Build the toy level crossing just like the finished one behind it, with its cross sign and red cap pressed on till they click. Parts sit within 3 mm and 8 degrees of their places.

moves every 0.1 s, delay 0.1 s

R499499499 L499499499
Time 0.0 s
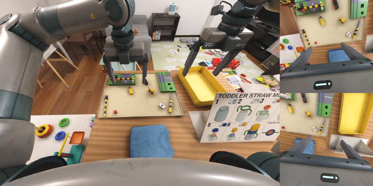C553 R565572327500600500600500501128e641518292 L486582325500600500600500502128e404533332

R499497499 L499497499
R499491499e499493501 L499491499e500494500
R499483499e499485501 L499483499e500486500
R499474499e499477502 L499474499e500478500
R499468498e499473502 L499469498e500473500
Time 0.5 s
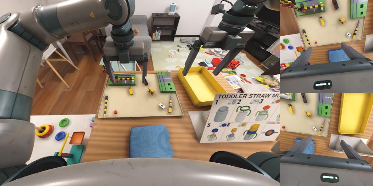C553 R565571327500600500600500502128e641517292 L486581325500600500600500502128e404533332

R499467499e499471502 L499468498e500471500
R499469499e499471502 L499469499e500471500
R499470499e499471502 L499470499e500472500
R499470499e499471502 L499471499e500472500
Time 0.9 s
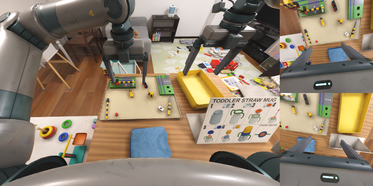C553 R565570327500600500600500502128e641517292 L486580325500600500600500502128e404532332

R499470499e499471501 L499471499e500472500
R499471498e499473501 L499472499e500474500
R499472498e499474502 L499472499e500475500
R499476499e500475502 L499476499e499478501
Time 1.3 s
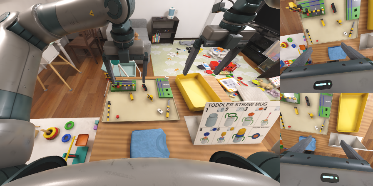C553 R566570327500600500600500502128e641517292 L486580325500600500600500502128e404532332

R499484499e500481502 L499484499e499484501
hold
hold
hold
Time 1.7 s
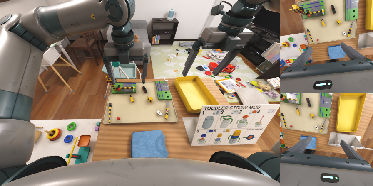C553 R566572327500600500600500501128e642518292 L486582325500600500600500502128e404534332

hold
L499512504500499500491e495497498
L498528510500497500476e492504498
L497548517500495500500e491520500
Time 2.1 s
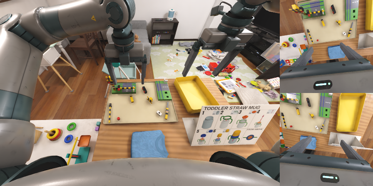C553 R566572327500600500600500501128e641518292 L486584326500600500600500502106e403533332

L496561523501494499483e492535501
L496570526501493499500
L496574528501493500484
L496576528501492500500
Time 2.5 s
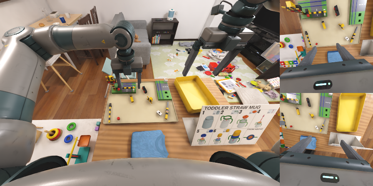C553 R566571327500600500600500502128e642518292 L485604334500600500600500509073e401541332

L496577528501492500484
L496578529501492500500
L495577529501493500486
L496576528501493499500
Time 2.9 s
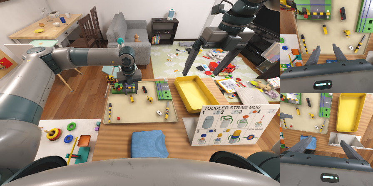C553 R566571327500600500600500502128e642518292 L484630344500600499598500518042e400558332

L496572526501493499493
L497562521
L498550516501496500500
L499533509
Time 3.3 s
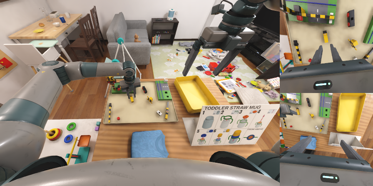C553 R566571327500600500600500502128e642518292 L483653352500600499597500525034e402573330

L499520505
hold
L499503500
hold
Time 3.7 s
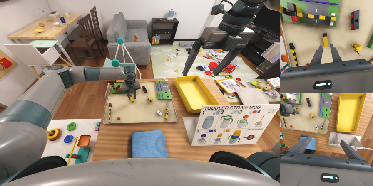C553 R566571327500600500600500502128e641518292 L483661354500600500596500526034e403578330

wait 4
L499498498
hold
hold
hold
L499504499
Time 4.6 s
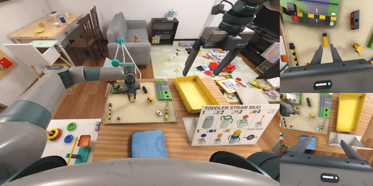C553 R566571327500600500600500502128e641518292 L483660354500600500596500526034e403578330

L499510499
L499518499
L499522500500499500500
L499524500
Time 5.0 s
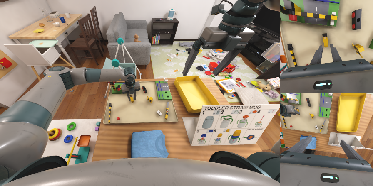C553 R566571327500600500600500502128e641518292 L483664354500600500596500527034e403579329

L499521499
L499514499
hold
hold
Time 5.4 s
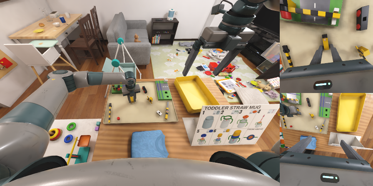C553 R566571327500600500600500502128e641518292 L483671354500600500596500527034e404584328

L500500499501500499466
hold
L499499499
L499499499500500500500
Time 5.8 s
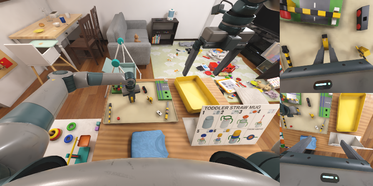C553 R566571327500600500600500502128e641518292 L483671354500600500596500527019e404584328

hold
hold
L499494498500502500500
L497489496500504500500
L492486491500511500500
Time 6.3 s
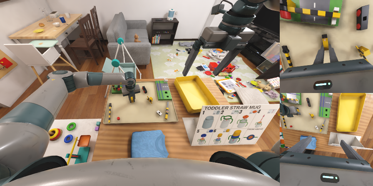C553 R566571327500600500600500502128e641518292 L483671353500600500596500526019e404584328

L486487485500519500500
L479491476500530500500
L474495470500538500500e474487492
L474500469500540500500e474488491
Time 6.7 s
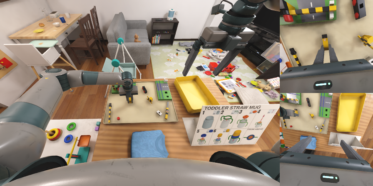C553 R566571327499600500600501502128e641518292 L478667348500600501600500502019e399581327

L476503472500536500500
R499499499 L482506479499527500500
L488507486500517500500
L494507492500509500500
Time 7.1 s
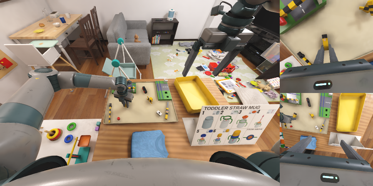C553 R566572327500600500600500501128e642518292 L471669340501600500593499464019e391578324

L497506496
L499504498
hold
hold
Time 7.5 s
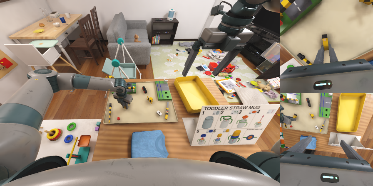C553 R566572327500600500600500501128e642518292 L470671339501600500591500459019e389579323

hold
L500500500500500500515
hold
hold
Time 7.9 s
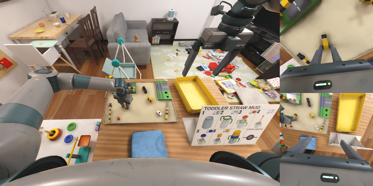C553 R566572327500600500600500502128e642518292 L470671339501600500591500459034e390579323

L499499499
L499497499
L499487499500499500500
L498476499500498500497
L491467498500493500500
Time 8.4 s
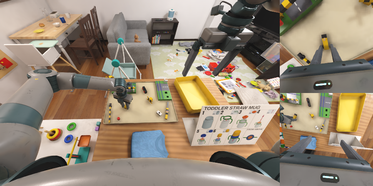C553 R566572327500600500600500502128e642518292 L470669339501600500592500460034e390578324

L481466497500488500494
L465474495500480500500
L449485494500474500495
L439498494500471500500
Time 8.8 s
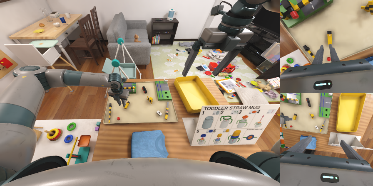C553 R565572327499600500600501502128e641518292 L463660338500600501597500474020e383573322

L435508493499471500500
L443514494499476500500
L456515495500482500500
L473513497500489501500
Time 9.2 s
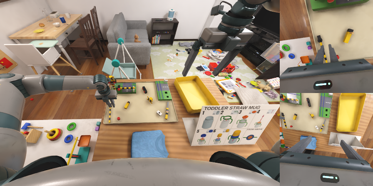C553 R566572327500600500600500502128e642518292 L443662337501600500600499505020e367572309

L487510498500494501497
L495506499500497501497
L498503499500499500500
hold
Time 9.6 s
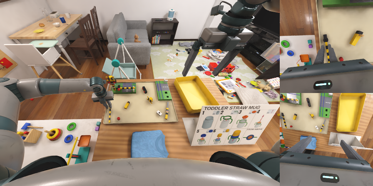C553 R566572327500600500600500502128e642518292 L438665336500600500599500513017e363574305

hold
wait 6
L501499499
hold
hold
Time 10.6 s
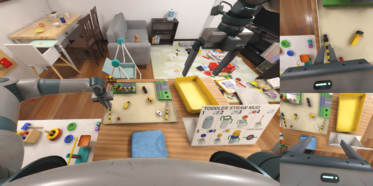C553 R566572327500600500600500502128e642518292 L438666336500600500599500513017e363574305

hold
L500503500e502498503
L500506500e505501504
L500511500
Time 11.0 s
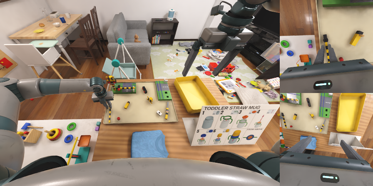C553 R566572327500600500600500502128e642518292 L438666336500600500599500513017e363574305

L501514500
L501515499
L500513500
L500509499
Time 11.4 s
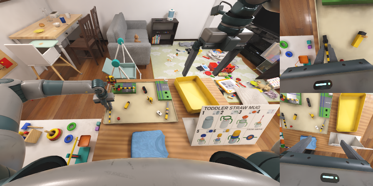C553 R566572327500600500600500502128e642518292 L438671337500600500599500513017e364576305

L500504499
hold
L500499499500500500483
hold
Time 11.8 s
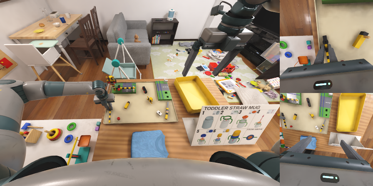C553 R566572327500600500600500502128e642518292 L438673337500600500599500513015e364577305

hold
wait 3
L500493499501499500500
L501487500501498500500
L506479501500492500500
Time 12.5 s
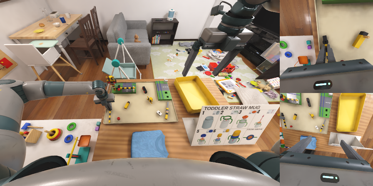C553 R566572327500600500600500502128e642518292 L438672337500600500599500514009e364577305

L513475502500485500500
L526474505500475500500
L539475508500467501500
L553479512500460500500
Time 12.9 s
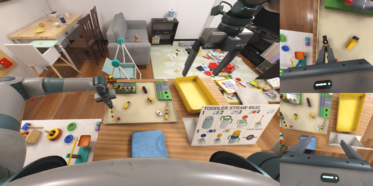C553 R566572327500600500600500502128e642518292 L444664338500600501595500532009e366575307

L563484514500456500500e552509538
L567488515500455500500
L566490514500457500500
L557493512500462499500
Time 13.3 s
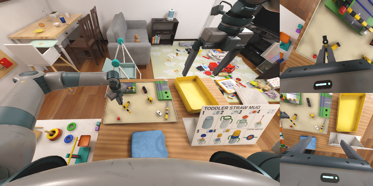C553 R566572327500600500600500502128e642518292 L464659343499600500568501573009e381577319

L546496509501470499500
L530500506501479499500
L517504503501488500500
L507506501
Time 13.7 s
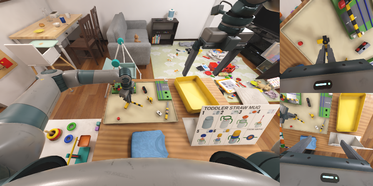C553 R565572327500600500600500502128e641518292 L479658346500600500540500592009e396581326

L502505500500498500500
L500503500
hold
L499500499
